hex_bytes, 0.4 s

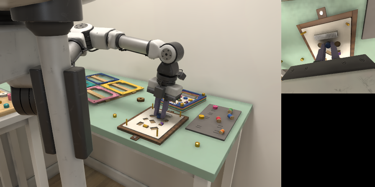R 73 340 715, -12 99 7, 82 14 -55, 17. Base. Camera 371, 0 35 94, 100 -1 0

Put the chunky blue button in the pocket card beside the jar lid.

80181B83278A801801E93800800800
